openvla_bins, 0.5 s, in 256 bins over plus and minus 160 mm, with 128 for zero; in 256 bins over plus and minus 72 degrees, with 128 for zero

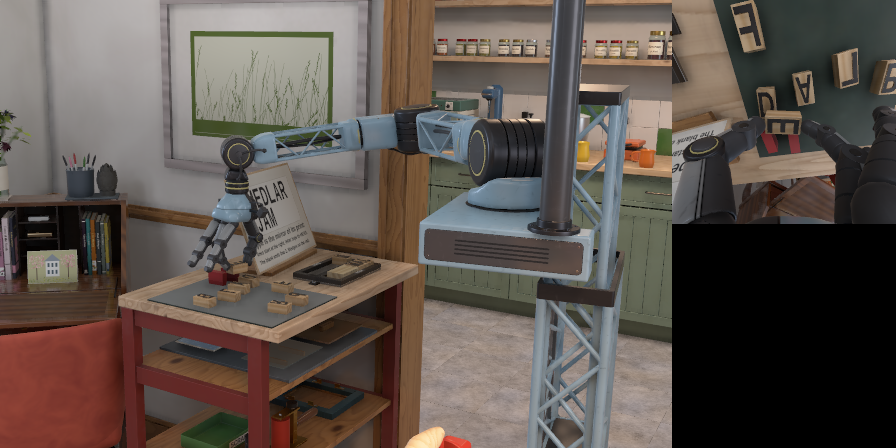R -255 92 2157, -3 98 20, -67 13 -73, 47, tips 0 -37 176, 30 116 164, 0 33 178, -30 119 162. Base. Camera 616, 1 -98 -21

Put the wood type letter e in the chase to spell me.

206 116 189 129 77 117 54 128 128 128 128 128 128 128 128 128 128 128 128 128 128 128
